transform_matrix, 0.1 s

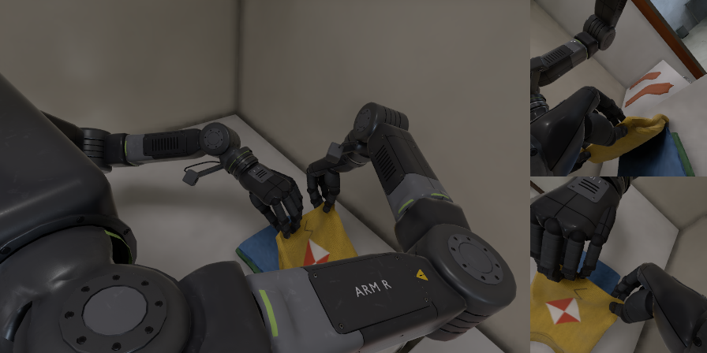R 503 -99 169, -11 -25 -96, 8 96 -26, 5, tips 16 37 125, 21 56 126, 4 57 126, -13 51 122, -28 53 109. L 387 -90 170, 9 -55 -83, 7 84 -55, 4, tips 15 -36 125, 21 -56 126, 4 -55 125, -12 -49 121, -28 -51 109. Base. Camera 2 -344 682, 59 49 -64, 68 -72 8
right matrix: -0.991 0.081 -0.108 0.503 0.106 0.963 -0.248 -0.099 0.084 -0.257 -0.963 0.169; gripper: 0.005; thumb: 0.016 0.037 0.125; index: 0.021 0.056 0.126; middle: 0.004 0.057 0.126; ring: -0.013 0.051 0.122; little: -0.028 0.053 0.109
left matrix: -0.993 0.066 0.094 0.387 0.003 0.835 -0.550 -0.090 -0.115 -0.546 -0.830 0.170; gripper: 0.004; thumb: 0.015 -0.036 0.125; index: 0.021 -0.056 0.126; middle: 0.004 -0.055 0.125; ring: -0.012 -0.049 0.121; little: -0.028 -0.051 0.109
base: 0.000 0.000 0.000

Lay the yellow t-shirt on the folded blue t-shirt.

right matrix: -0.991 0.081 -0.109 0.503 0.106 0.962 -0.252 -0.097 0.085 -0.261 -0.962 0.168; gripper: 0.000; thumb: 0.015 0.040 0.124; index: 0.021 0.055 0.126; middle: 0.004 0.056 0.125; ring: -0.013 0.050 0.122
left matrix: -0.993 0.065 0.093 0.387 0.002 0.831 -0.557 -0.087 -0.114 -0.553 -0.825 0.169; gripper: 0.000; thumb: 0.015 -0.039 0.124; index: 0.021 -0.054 0.125; middle: 0.005 -0.055 0.125; ring: -0.013 -0.050 0.121
